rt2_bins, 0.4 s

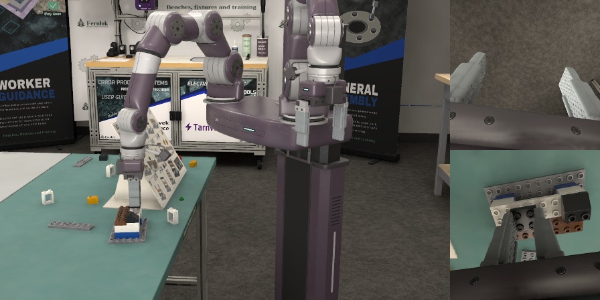R 438 -69 847, 1 0 -100, 49 87 0, 25. L 219 419 1089, 0 0 -100, -100 2 0, 94. Base. Camera 1060 1276 1360, -55 -80 -25, -82 57 0

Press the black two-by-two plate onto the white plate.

0 128 129 122 128 128 127 254 128 128 128 128 128 128 0 128 128 128
